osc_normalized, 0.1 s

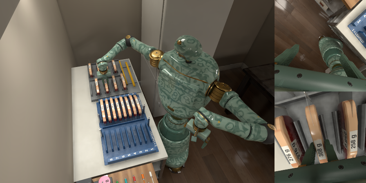R 301 -579 75, -1 0 -100, -86 51 1, 26. L 343 275 245, 0 0 -100, 0 -100 0, 110. Base. Camera 902 394 1131, -49 -48 -72, -70 71 0

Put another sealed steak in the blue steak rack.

[0.001, -0.001, -0.003, 0.000, 0.000, 0.000, 0.68, 0.000, 0.000, 0.000, 0.000, 0.000, 0.000, -1.00, 0.000, 0.000, 0.000]
